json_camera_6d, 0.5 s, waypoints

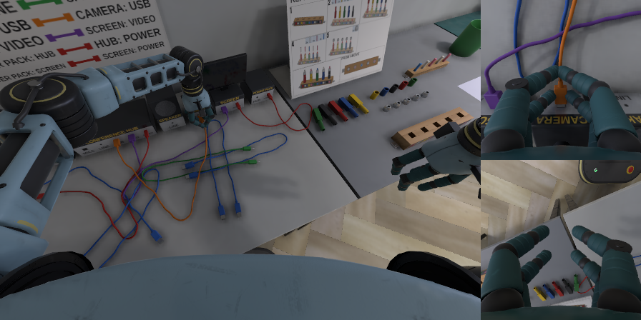R 370 40 413, 0 50 87, -100 0 0, 27, tips 19 -21 131, 19 21 131, -19 21 131, -19 -21 131. L -139 -140 687, 1 51 86, -93 32 -18, 0, tips 19 2 130, 19 -7 131, -19 -13 131, -19 14 131. Base. Head 0 60. Camera 568, 0 -50 -87
{"right": {"position": [0.370, 0.040, 0.413], "rotation": [-0.001, 0.868, -0.497, -1.000, -0.003, -0.003], "gripper": 0.027, "thumb": [0.019, -0.021, 0.131], "index": [0.019, 0.021, 0.131], "middle": [-0.019, 0.021, 0.131], "ring": [-0.019, -0.021, 0.131]}, "left": {"position": [-0.139, -0.140, 0.687], "rotation": [0.366, 0.798, -0.479, -0.930, 0.319, -0.181], "gripper": 0.000, "thumb": [0.019, 0.002, 0.130], "index": [0.019, -0.007, 0.131], "middle": [-0.019, -0.013, 0.131], "ring": [-0.019, 0.014, 0.131]}, "base": [0.000, 0.000, 0.000], "head": [-0.001, 1.049]}

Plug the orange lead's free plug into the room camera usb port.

{"right": {"position": [0.370, 0.040, 0.413], "rotation": [-0.001, 0.868, -0.497, -1.000, -0.003, -0.003], "gripper": 0.027, "thumb": [0.019, -0.022, 0.132], "index": [0.019, 0.022, 0.131], "middle": [-0.019, 0.021, 0.132], "ring": [-0.019, -0.021, 0.131]}, "left": {"position": [-0.145, -0.152, 0.693], "rotation": [0.367, 0.797, -0.479, -0.930, 0.319, -0.182], "gripper": 0.000, "thumb": [0.018, -0.030, 0.106], "index": [0.019, 0.037, 0.090], "middle": [-0.019, 0.032, 0.093], "ring": [-0.019, -0.032, 0.093]}, "base": [0.000, 0.000, 0.000], "head": [-0.001, 1.047]}
